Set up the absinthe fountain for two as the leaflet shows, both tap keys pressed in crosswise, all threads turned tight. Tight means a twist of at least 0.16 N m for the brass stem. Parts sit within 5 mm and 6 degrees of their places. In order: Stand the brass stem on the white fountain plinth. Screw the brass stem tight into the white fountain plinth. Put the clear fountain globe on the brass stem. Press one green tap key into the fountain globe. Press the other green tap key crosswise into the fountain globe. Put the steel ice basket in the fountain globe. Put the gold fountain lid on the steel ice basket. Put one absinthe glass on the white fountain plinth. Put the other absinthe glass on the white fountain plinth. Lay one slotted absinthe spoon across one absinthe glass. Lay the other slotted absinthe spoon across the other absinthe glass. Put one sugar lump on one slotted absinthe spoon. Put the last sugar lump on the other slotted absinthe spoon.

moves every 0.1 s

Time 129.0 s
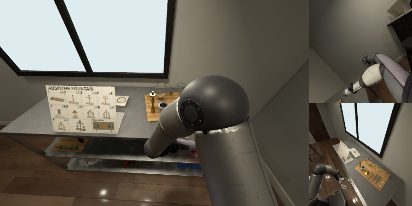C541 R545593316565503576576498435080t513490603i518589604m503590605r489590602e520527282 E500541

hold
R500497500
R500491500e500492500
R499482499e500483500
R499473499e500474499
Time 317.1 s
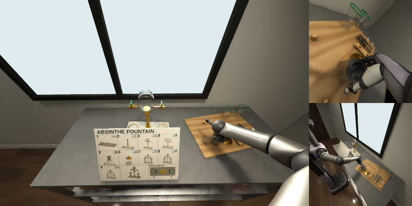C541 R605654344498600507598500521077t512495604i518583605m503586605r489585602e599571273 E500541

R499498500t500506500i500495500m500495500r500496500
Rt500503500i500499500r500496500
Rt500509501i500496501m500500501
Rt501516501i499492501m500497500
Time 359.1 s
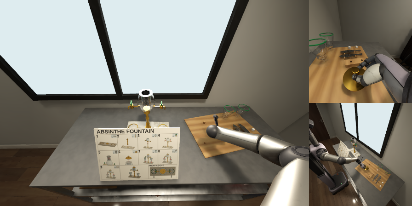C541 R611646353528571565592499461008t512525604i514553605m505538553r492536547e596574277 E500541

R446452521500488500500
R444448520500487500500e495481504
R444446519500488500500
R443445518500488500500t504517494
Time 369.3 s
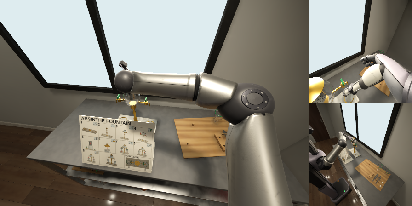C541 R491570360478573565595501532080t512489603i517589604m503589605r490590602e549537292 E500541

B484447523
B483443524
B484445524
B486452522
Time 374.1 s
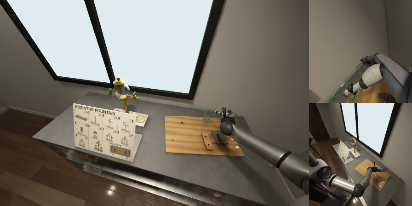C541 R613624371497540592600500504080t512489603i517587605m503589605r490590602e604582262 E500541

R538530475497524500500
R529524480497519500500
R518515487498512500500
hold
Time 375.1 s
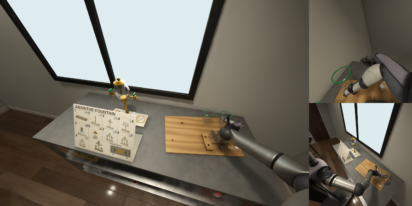C541 R626634363519542588598500479080t512489603i517587605m503589605r490590602e603585264 E500541

R503506514
R505510520
R506512523
R506512523
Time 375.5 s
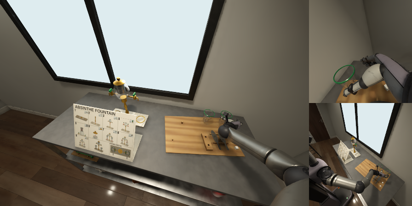C541 R627637369519542589598500479080t512489603i517587605m503589605r490590602e601586269 E500541

R505511523
R505510522
R504509521
R504509520
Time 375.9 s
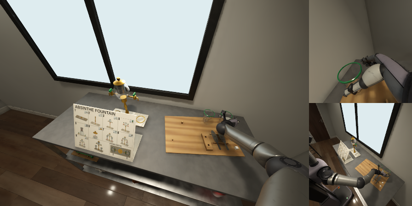C541 R629641376519542589598500479080t512489603i517587605m503589605r490590602e596589276 E500541

R503508519
R502505513
hold
hold
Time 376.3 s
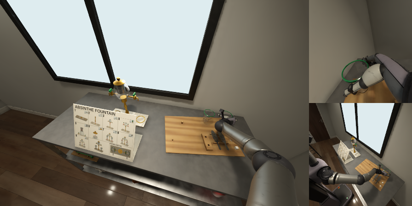C541 R630643381519542589598500479080t512489603i517587605m503589605r490590602e591592281 E500541

Rt500509501i500496500m500496500r500496500
Ri500488500m500488500r500488500
Rt500509501i500489500m500488500r500488500
Rt500506500i500505499m500495500r500495500
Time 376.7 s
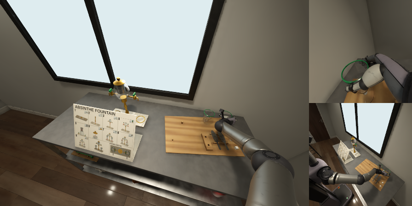C541 R631643381519542588598500479071t513497604i517579607m503582605r490582602e591592282 E500541

Rt500502500i501509499r500495500
Rt500508501i500498500m500499500
Rt500514501i500487501m500497500
Rt501519501i500486501m500495500
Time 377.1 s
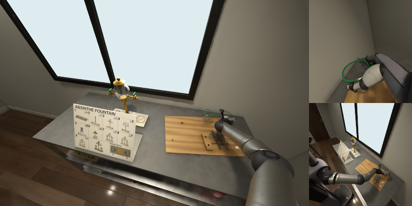C541 R630643381519542588598500479065t512501605i517580606m503578605r490576602e591592282 E500541

Rt501518500i500492500
Rt501518500i500492501m500495500r500498500
hold
Ri500491501
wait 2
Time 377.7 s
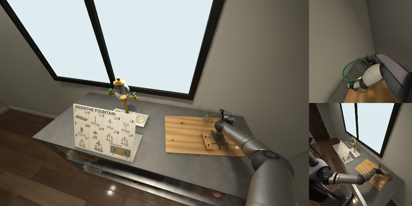C541 R630643381519542588598500479063t513503605i517579606m503578605r490575602e591592282 E500541

hold
R499489499
R499478499
R499466497500498500500
R499458494500496500500
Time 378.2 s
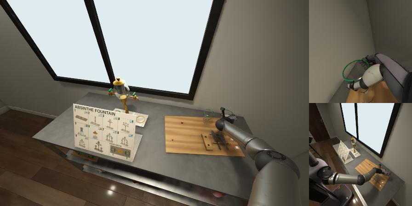C541 R630640381519543588598500479063t512503605i517579606m503578605r490575602e593589280 E500541

R498452491500493500500
R496448488501491500500
R490446487501489500500
R483444485501487500500e521485462
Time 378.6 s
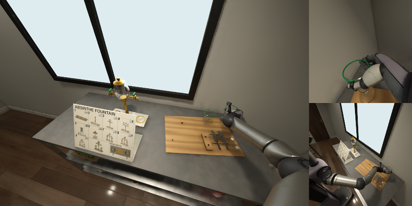C541 R629623378511542590599500487063t512503605i517579606m503578605r490575602e600582271 E500541

R470444484500485500500
R456446483500483499500
R442456484500482499500
R433468487500482500500
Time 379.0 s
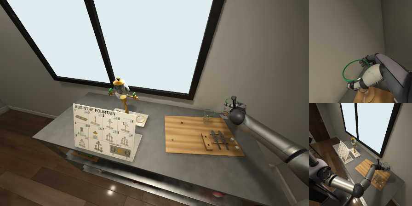C541 R617607373496543590600500505063t512503605i517579606m503578605r490575602e605578260 E500541

R433481490500485500500
R438491494500487500500
R443499496500489500500
R445502498500489500500
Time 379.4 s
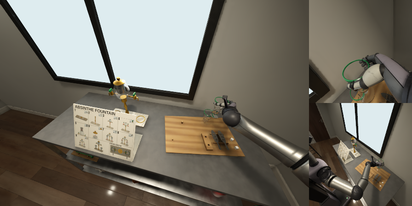C541 R599602371484543589598500518063t512503605i517579606m503578605r490575602e606577257 E500541

R445505499500490500500
R445506500500490500500
R445509501500490500500
R445510502500490500500
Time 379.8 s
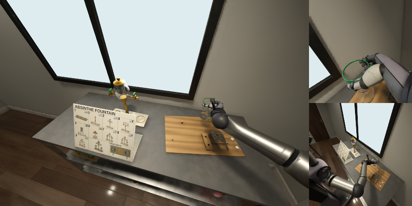C541 R580605371473543586595500530063t512503605i517579606m503578605r490575602e605577261 E500541

R446511502500490500500e492504520
R446511503500490500500e491505522
R441514504500489500500e487505527
R435516506500488500500e483505532
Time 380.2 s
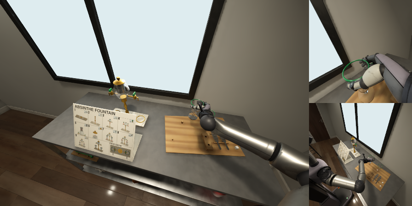C541 R562608372463543583591500541063t512503605i517579606m503578605r490575602e602577268 E500541

R428519508500487500500
R425521509500486500500
R424521511500485500500
R424521511500485501500e466512539
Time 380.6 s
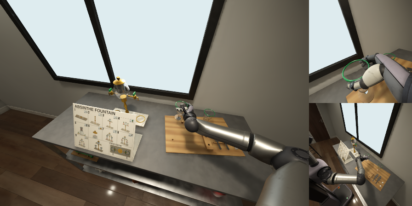C541 R539615375451543576584500554063t512503605i517579606m503578605r490575602e594579280 E500541

R424521512500484501500e465514536
R425521513500484500500
R431520513500485500500
R436517514501485500500
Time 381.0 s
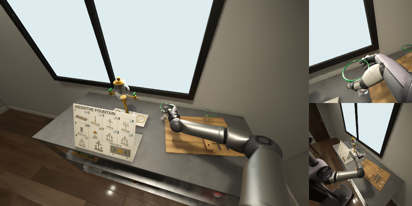C541 R518622378440543568575500566063t512503605i517579606m503578605r490575602e582583292 E500541

R438517514500485500500
R438516515500485500500
R437516516500485500500e457514520
R438515517500485500500
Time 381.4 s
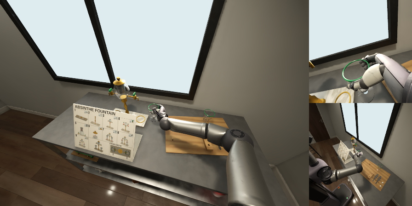C541 R495628383429543556562501579063t512503605i517579606m503578605r490575602e569587299 E500541

R442514517500485500500t502516499r499498500
R446512516500485500500
R453510515501487500500
R460508512501489500500
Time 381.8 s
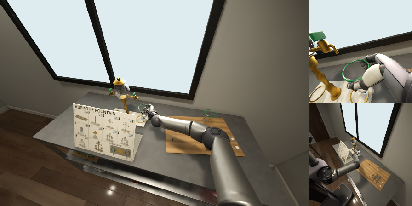C541 R479633388421543545550501587063t512503605i517579606m503578605r489574602e555591304 E500541

R474505508
hold
hold
R499499499500499500500
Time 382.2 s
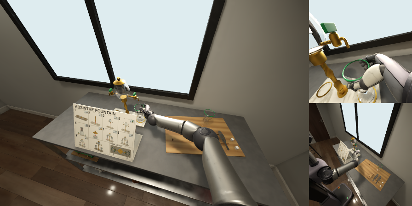C541 R471635390418542539543500590063t512503605i517579606m503578605r489574602e548592304 E500541

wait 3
R500498499
hold
R500498499
hold
R500498500
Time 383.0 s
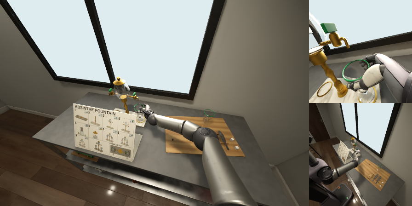C541 R471635390418542538542500591063t512503605i517579606m503578605r489574602e548592305 E500541

Rt500517500i501492501r501498500
hold
hold
hold
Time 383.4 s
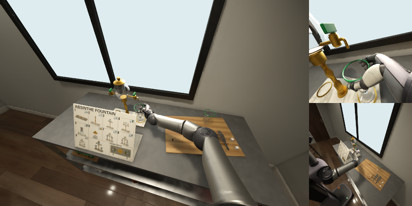C541 R471634391418542538542500591063t511503605i518579606m503578605r489574602e548592305 E500541

hold
R500500499
R500502500
R500504502501500500500t502517499
R499505502
R499506501
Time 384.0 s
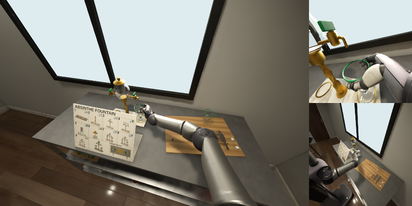C541 R471635391418542538542500591063t512503605i518579606m503578605r489574602e547594304 E500541

R499506500
R500506499
R500507499
R500507499
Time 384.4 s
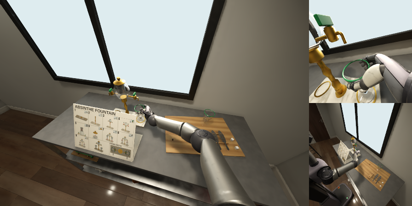C541 R471638392418542538542500591063t512503605i518579606m503578605r489574602e546595304 E500541

R500506499t503517500
R499504499
hold
R499498499
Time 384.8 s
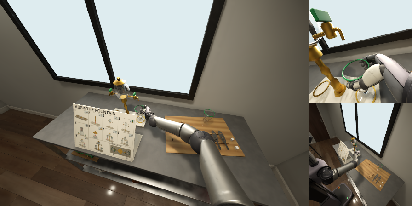C541 R471640392418542538542500591063t514503605i518579606m503578605r490574602e546597304 E500541

hold
hold
hold
hold
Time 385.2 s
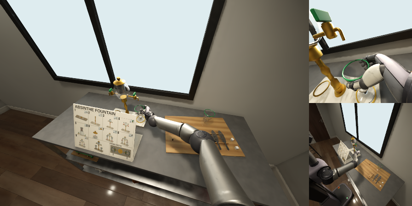C541 R471640392418542538542500591063t514503605i518580606m503578605r490574602e546596304 E500541

Rt500516499i499491500
R500499499t500512500i499493501m500496500
Rt500504500i500498500m500499500r500499500
R500499498t501499500i501501500m500501500r500501500
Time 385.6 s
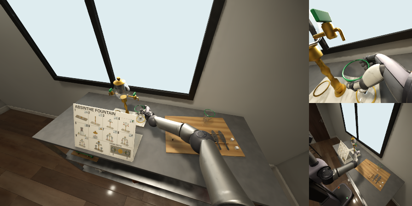C541 R471640392418542538542500591063t513502605i517580605m503578605r489574602e546596304 E500541

Rt500498500i501502500m500502500r500503500
Rt500497500i500504500m500504500r500504500
Rt500496500i500504500m500505500r500505500
Rt500490499i500505500m500510500r500512500
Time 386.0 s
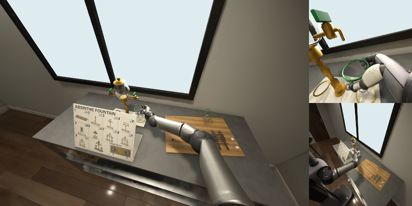C541 R471640392418542538542500591070t513500605i518583605m503581605r489577602e546596304 E500541

Rt500491499i500506499
Ri500504499
Rr500504500
Rr500503500
hold
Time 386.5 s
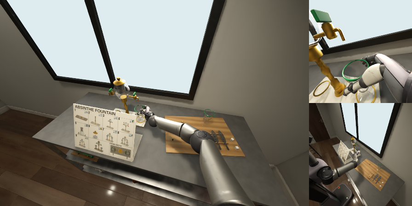C541 R471639392418542538542500591080t513490603i518589604m503590605r489590602e546596304 E500541

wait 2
R500498499
R507495496
R515491492
R524487488
R528484486
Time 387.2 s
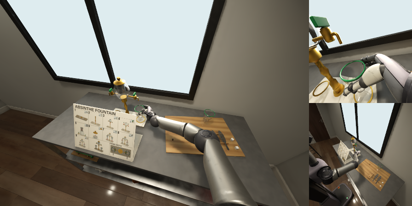C541 R474638391418542538542500591080t513490603i518589604m503590605r489590602e552595304 E500541

R529484485
R526485486
R517490490
R509494494
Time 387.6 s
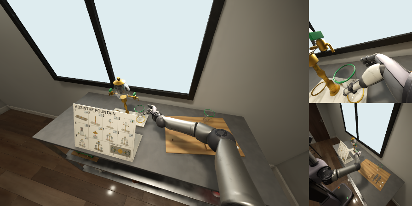C541 R483633386418542539542500591080t513490603i518589604m503590605r489590602e562590302 E500541

hold
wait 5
R499500499
hold
hold
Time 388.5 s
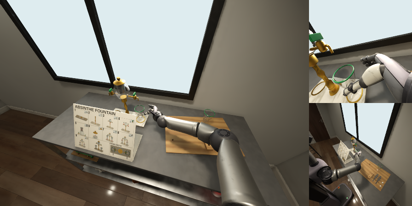C541 R484633386418542538542500591080t513490603i518589604m503590605r489590602e563590302 E500541

hold
R509498497500503499500
R521496495499507498500
R540494492498513496500
R553492489498517495500e532486487
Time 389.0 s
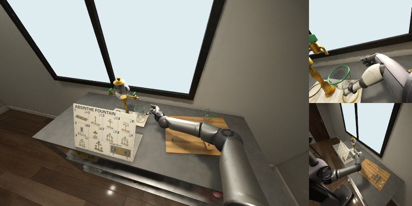C541 R490632385421544543548500588080t513490603i518589604m503590605r489590602e567588300 E500541

R561491488497519494500e535484484
R564491489496519494500e533485483
R564492490496519494500e531485482
R564492491496519493500e529487481
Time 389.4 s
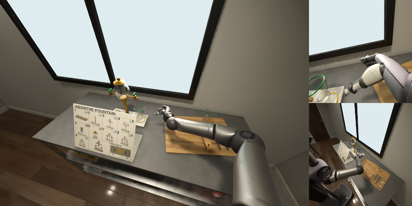C541 R510630382434550557565499576080t513490603i518589604m503590605r489590602e577583295 E500541

R563493491495518494500
R563493493495518494500
R563493493494517494500
R563494493494517494500
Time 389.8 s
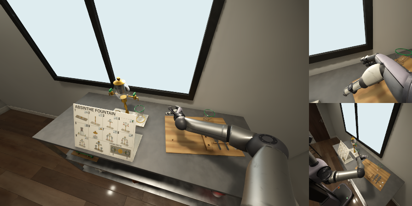C541 R532628381450557565579498562080t513490603i518589604m503590605r489590602e586579289 E500541

R563494494493516495500
R562494494493516495500
R562495494492516496500
R562495494492515496500e515495482
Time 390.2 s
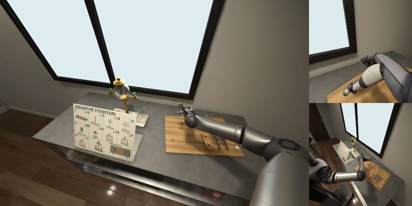C541 R552627379465564568588498547080t513490603i518589604m503590605r489590602e591576283 E500541

R565496493491515496500e515496481
R567496492491515496500e513497483
R567495492491515497500e513497482
R565496491490514498500
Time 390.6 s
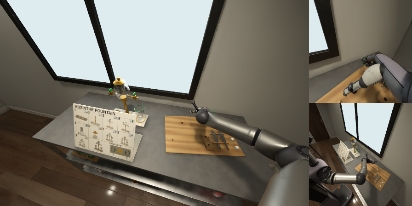C541 R574626377479572566595498532080t513490603i518589604m503590605r489590602e596574278 E500541

R565497491490514499500
R565498490490514499500
R557498490491512499500
R545498491492509500500
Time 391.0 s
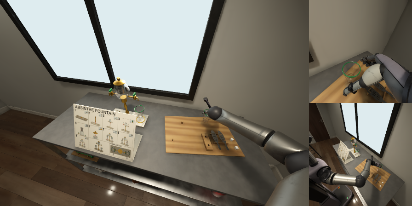C541 R593626375489579561598499519080t513490603i518589604m503590605r489590602e598574274 E500541

R528498494
hold
hold
hold
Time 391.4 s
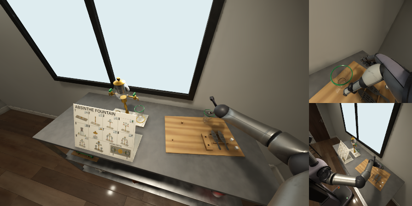C541 R602626373492582557599501514080t513490603i518589604m503590605r489590602e599573273 E500541

hold
R499499499
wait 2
R499506504
R498513509
R497519514
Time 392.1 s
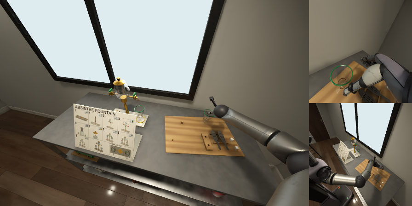C541 R603627374492582557599500513080t513490603i518589604m503590605r489590602e598574274 E500541

R497522516
R497523516
R497522516
R497521515
